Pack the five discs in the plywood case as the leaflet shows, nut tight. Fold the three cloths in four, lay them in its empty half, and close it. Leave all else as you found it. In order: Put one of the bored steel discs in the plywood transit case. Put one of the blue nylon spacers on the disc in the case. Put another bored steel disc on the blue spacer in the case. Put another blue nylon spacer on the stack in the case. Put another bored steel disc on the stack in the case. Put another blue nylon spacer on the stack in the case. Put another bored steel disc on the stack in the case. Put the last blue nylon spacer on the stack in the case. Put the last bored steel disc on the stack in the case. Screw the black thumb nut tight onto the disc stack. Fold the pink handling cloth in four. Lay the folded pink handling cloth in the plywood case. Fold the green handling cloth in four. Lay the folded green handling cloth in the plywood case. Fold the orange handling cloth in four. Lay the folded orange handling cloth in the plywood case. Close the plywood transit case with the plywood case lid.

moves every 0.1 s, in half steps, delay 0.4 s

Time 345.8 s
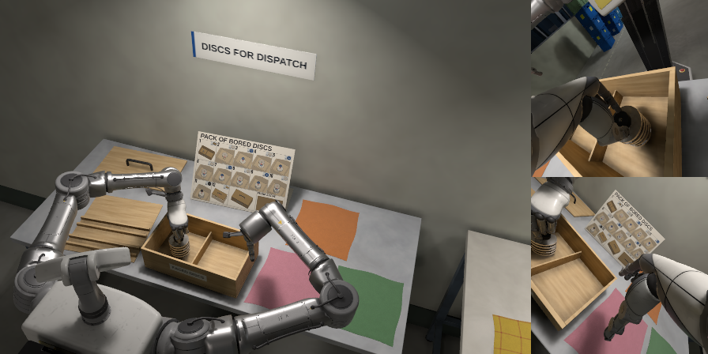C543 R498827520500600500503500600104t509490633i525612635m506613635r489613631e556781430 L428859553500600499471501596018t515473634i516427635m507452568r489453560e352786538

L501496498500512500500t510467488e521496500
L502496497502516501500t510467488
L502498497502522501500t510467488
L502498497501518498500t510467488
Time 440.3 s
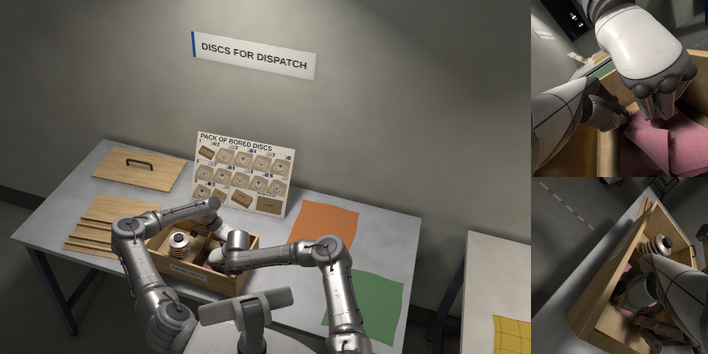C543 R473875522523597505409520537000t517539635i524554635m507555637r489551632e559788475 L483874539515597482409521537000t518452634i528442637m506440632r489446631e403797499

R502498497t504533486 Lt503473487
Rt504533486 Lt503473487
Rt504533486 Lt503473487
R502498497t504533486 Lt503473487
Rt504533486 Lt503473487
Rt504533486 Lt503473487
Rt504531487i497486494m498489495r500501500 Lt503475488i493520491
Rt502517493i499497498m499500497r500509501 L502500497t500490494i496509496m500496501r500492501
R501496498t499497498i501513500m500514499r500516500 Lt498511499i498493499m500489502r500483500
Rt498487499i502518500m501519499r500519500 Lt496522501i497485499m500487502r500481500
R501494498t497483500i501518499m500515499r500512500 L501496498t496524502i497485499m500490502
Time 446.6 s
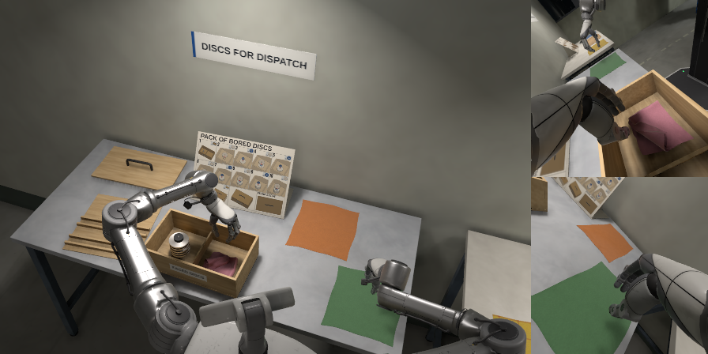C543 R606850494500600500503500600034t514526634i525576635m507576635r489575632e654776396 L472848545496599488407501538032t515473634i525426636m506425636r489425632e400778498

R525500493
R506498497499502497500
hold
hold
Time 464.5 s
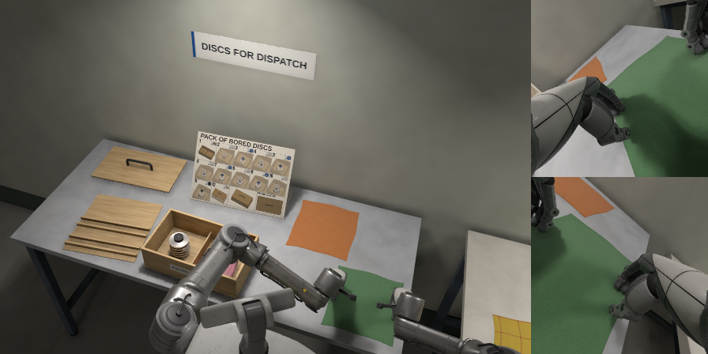C543 R626881489499600500527500596034t514526634i525576635m507576635r489575632e655793392 L576881507500600500461500408030t515472633i525426635m506425635r489427632e481809504

Lt499503501r500502500
Lt499504501
R497502501
R497504501 Lr500501500
hold
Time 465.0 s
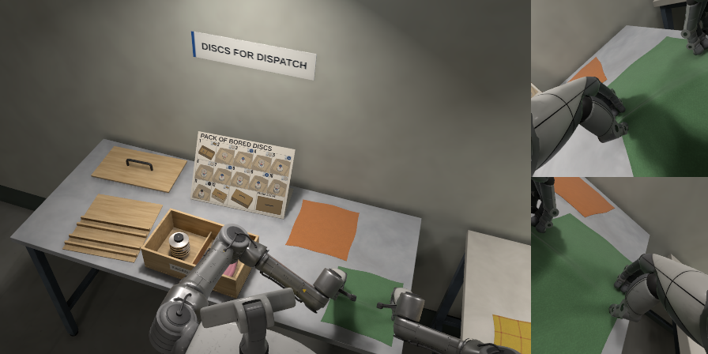C543 R626881489499600500527500596034t514526634i525576635m507576635r489575632e655793392 L576881507500600501461501408023t516467633i524429635m506427635r489431631e481809504

Rt500501500m499500501
hold
Lt499503501
Rm500501501 Lm500500501
R499504497500502500500
Lm500501500
Rt500501500 Lr500501500
Rt500503500i500499500m500499500r500497500 Lt499500500i500501500m500502500
Rt501506500i500496500m500495500r500494500 Lt500491498i500505499m500504499
Lt501482494i499511497m500506498
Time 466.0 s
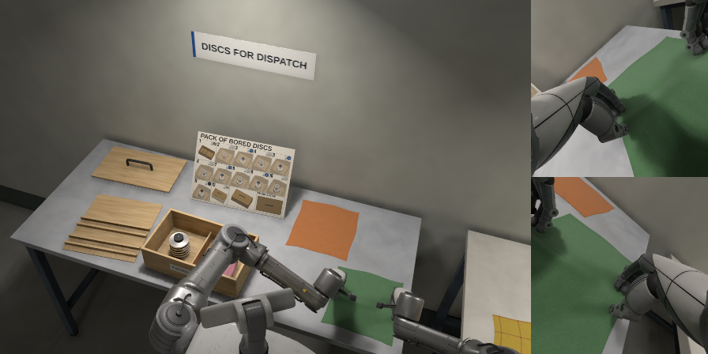C543 R625881489500600500527500596033t514526634i525575635m506575635r489575632e655794392 L576881507500600500461500408024t516468634i524428635m506427635r489432631e481809504

Rt501505500i500495500m500495500r500494500 Lt502475491i499514496m500508498
Rt501505500i500496500m500495500r500494500 Lt501481493i499511497r500501500
R497502498i500496500m500495500r500494500 Lt500489496i499508498m500504500r500502500
Rt501505500i500495500m500495500r500494499 L498504499t500488495i499509497m500503499r500503500
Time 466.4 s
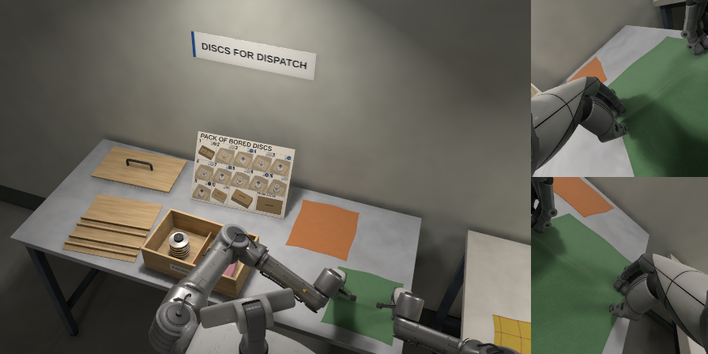C543 R626881489500600500528500596026t515529634i525572635m506571635r489570632e655794392 L576882507500600500461500408011t517460632i524434634m506431634r489433631e481809504

R498504499t501505500i500495500m500495500r500494499 L498506499t500487495i499511497m500504500r500504500
Rt501505500i500495500m500495500r500494500 Lt500487494m500503499
Rt501505500i500495500m500495500 Lt500486494i498512496m500503499r500503500
Rt501505500i500495500m500495500r500495500 Lt501485494i498513496m500504499r500503500
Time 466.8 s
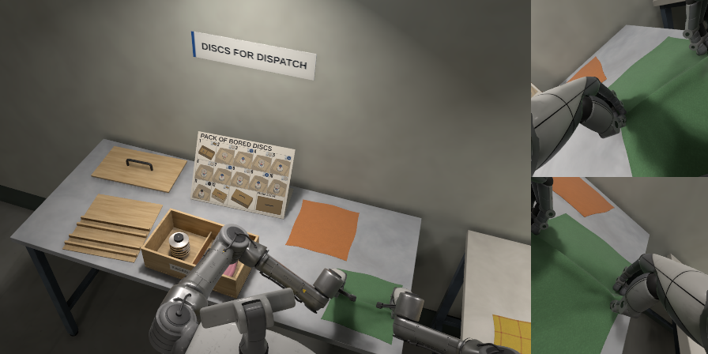C543 R625881489499600500528500596016t516534634i525567635m506565635r489563632e655794392 L576882507500600500461500408000t519451630i524437633m506438633r489435631e481809503

Rt501505500i500495500m500495500r500494500 Lt501485494r500502500
Rt501506500i500494500m500495500 Lt501484493
Ri500494500m500495500r500497500 Lt501483493i498514495m500504499r500502500
Rt500502499i500493498m500494499 L497506498t501483493
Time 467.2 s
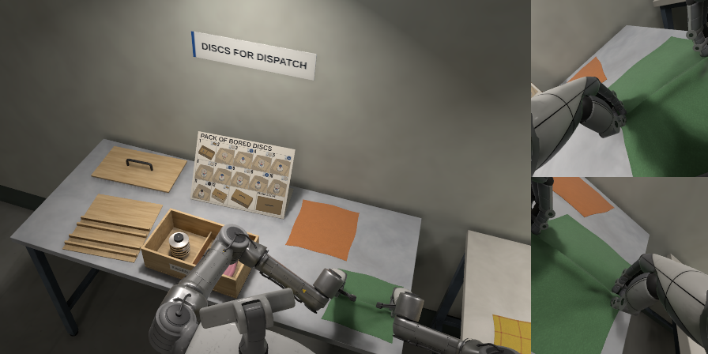C543 R625881489499600500528500596005t517539635i525561636m506559635r489557632e655794392 L576882507500600501461501408000t519451630i524437634m506440633r489439632e481809503

Rt501510497i499494498m500497498 Lt501483492
Rt503522493i497489496m500494497 Lt501483492i498516494m500505498r500501500
Rt504532487i496484493m499492495 Lt501482492
Rt504534485i495482492m499490495 L497506501t501482492
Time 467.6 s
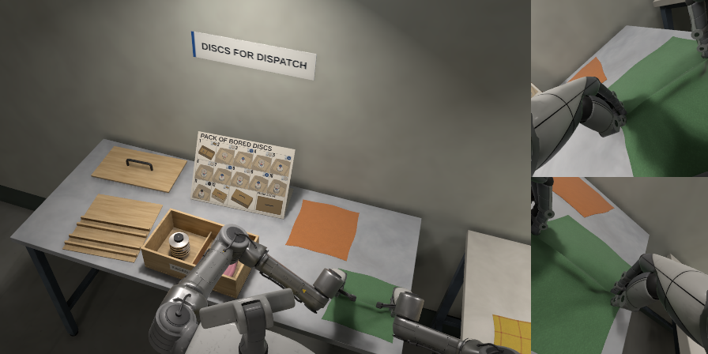C543 R625881489500600500528500596000t517539636i526556636m506555636r489552632e655794392 L576881507500600501461501408000t519451631i524437635m507440634r489442632e481809504

R498504499t504533485i494483492 Lt501482492m499505498r500501500
Rt504533486i491486494 Lt501482492
Rt504533486i493485493 Lt501482492
Rt504532486i497481492 Lt501482491m500505498
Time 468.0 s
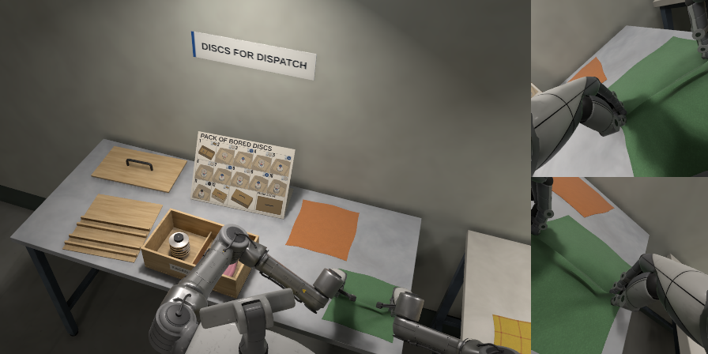C543 R625881489499600500528500596000t517541635i530554635m506556636r489552632e655794392 L576881507500600501461501408000t519451631i524437635m507441634r489442632e481809504

R501504498t504531486 Lt501482491
Rt504531486i494482492 Lt501482491
Rt504531486 Lt501482492
R499506497t504531486 Lt501482492
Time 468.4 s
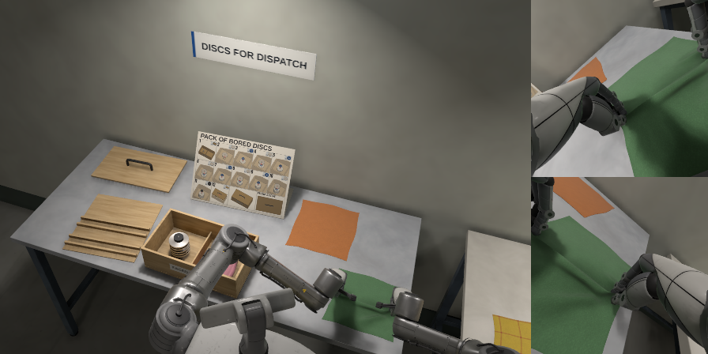C543 R625881489499600500528500596000t517543635i527556636m506556636r489552632e655794392 L576881507500600500461501408000t519451631i525437635m506441634r489443632e481809504

Rt504531486 L496508500t501481491i498517494
Rt504531486 Lt501481491r500501500
Rt504531486 Lt501481491m500506498
Rt504531486 L497508498t502481491
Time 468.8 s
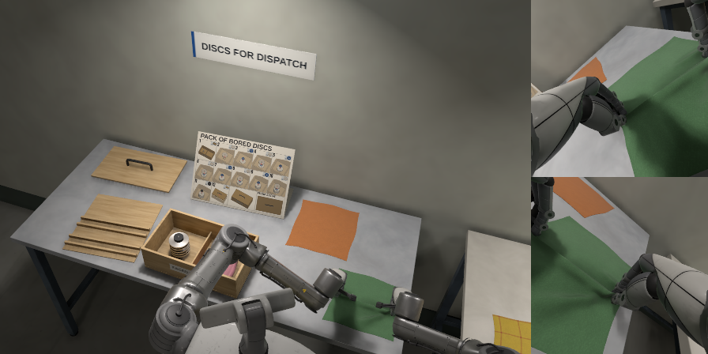C543 R625881489499600500528500596000t517543635i522558637m506555636r489552632e655794392 L576881507500600500461501408000t519451631i525437635m506441634r489443632e481809504

Rt504531486 Lt502480491m500506497
Rt504531486 Lt502480491r500501500
Rt504531486 Lt502480491i496517493
Rt504531486 Lt502480490m499506497
Rt504531486 Lt502480490
R502504497t504531486 L496506500t502480490
R502498497t504531486 L496500500t502480490
R501490498t504531486 L496492500t502480490
R501476498t504531486 L496476500t502480490
R499462497t504531486 L496462500t502480490
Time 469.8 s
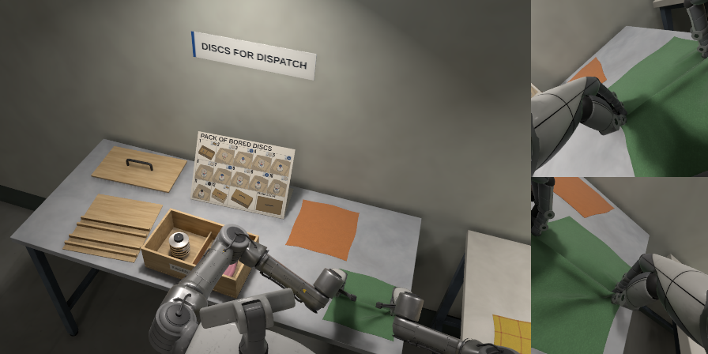C543 R625881489499600500528500596000t517543635i522558637m506555636r489552632e655794392 L576881507501600501461501408000t518451632i525438636m506442634r489445632e481809503

R498454496t504531486 L494454499t502480490
R498452496t504530486 L494454499499498502500t502480490e501468505
R499454497t504530486 L497456498t502480490
R497454498t504531486 L497454498t502480490
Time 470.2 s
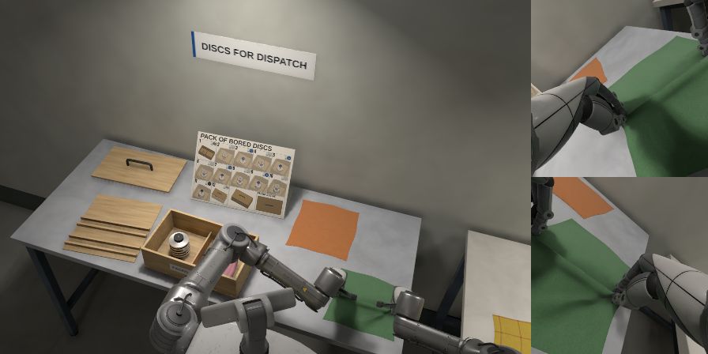C543 R625879489499600500528500596000t517544635i522558637m506555636r489552632e655792392 L576879507500600500461500408000t518451632i524438636m506443634r489445632e481808504

R498454496t504531486 L493456496t502480490
R495452497t504531486 L491454495t502480490
R495454497t504530486 L491454495t502480490
R494454494t504530486 L492454493t502480490e498472503
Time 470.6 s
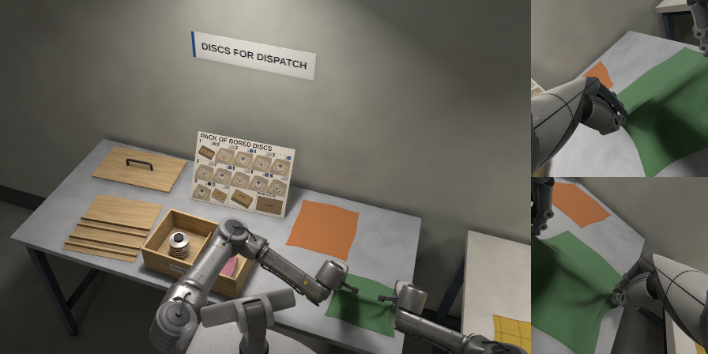C543 R625869489499600500528500596000t517544635i522558637m506555636r489552632e656785389 L576869506499600500461499408000t518451632i524438636m506443634r489445632e480801505

R494454494t504531486 L492454493t502480490e498470503
R496452495t504531486 L493454496t502480490e501468503
R496454495t504531486 L491456495t502480490
R493452496t504530486 L492454493t502480490
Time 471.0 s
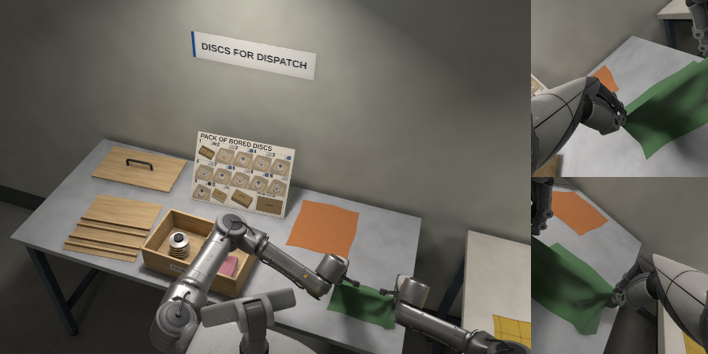C543 R624859489499600500528500596000t517544635i522558637m506555636r489552632e656780387 L575860505500600499461499408000t518451632i524438636m506443634r489445632e479795507

R493454496t504530486 L492458493t502480490
R495458497t504531486 L493460496t502480490
R495468497t504531486e496482502 L493468496t502480490
R497476498t504531486e497482501 L495478497t502480490
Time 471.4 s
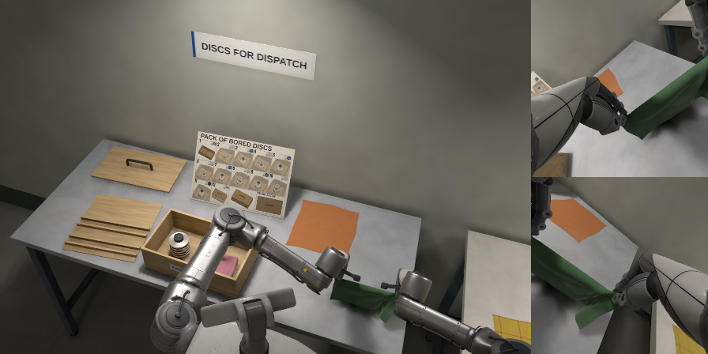C543 R623850488499600500528500596000t517544635i522558637m506555636r489552632e655775386 L574850505500600500461499408000t518451632i524438636m506443634r489445632e478789507

R498486496t504531486 L497488498t502480490
Rt504530486 L497494498t502480490
Rt504530486 Lt502480490
Rt504531486 Lt502480490
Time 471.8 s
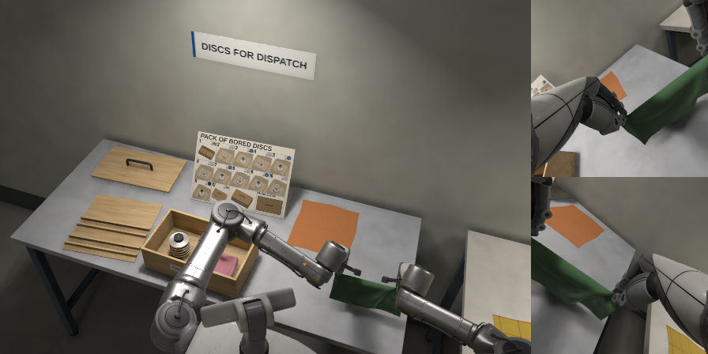C543 R622843487499600500528500596000t517544635i522558637m506555636r489552632e655771385 L573843504499600500461499408000t518451632i524438636m506443634r489445632e478785508

R498498499t504531486 Lt502480490
Rt504531486 Lt502480490
Rt504530486 Lt502480490
Rt504530486 Lt502480490
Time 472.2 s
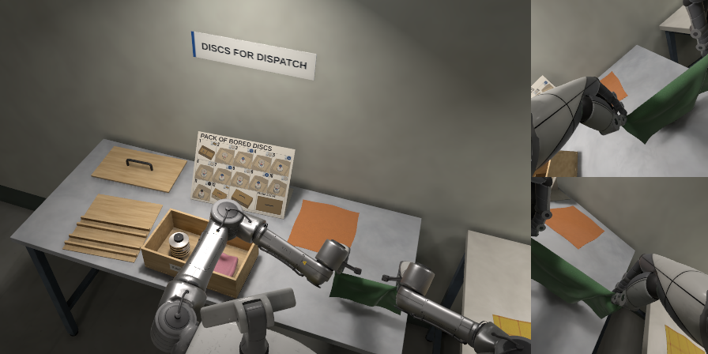C543 R622842487499600500528500596000t517544635i522558637m506555636r489552632e655770384 L573842504499600499461499408000t518451632i524438636m506443634r489445632e478785508

Rt504531486 Lt502480490
Rt504531486 Lt502480490
Rt504531486 Lt502480490
Rt504530486 Lt502480490
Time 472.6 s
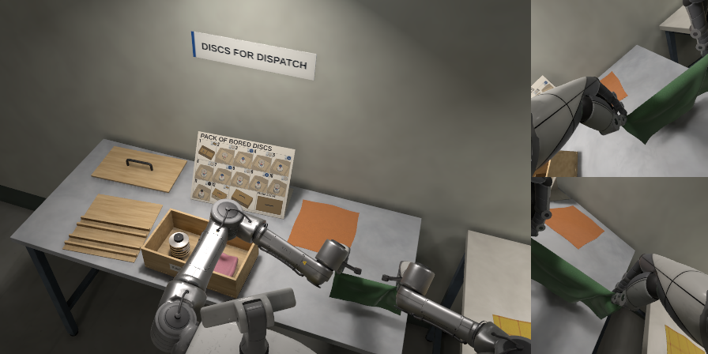C543 R622842487499600500528500596000t517544635i522558637m506555636r489552632e655770384 L573842504499600499461499408000t518451632i524438636m506443634r489445632e478785508

Rt504530486 Lt502480490
Rt504531486 Lt502480490
Rt504531486 Lt502480490
Rt504531486 Lt502480490
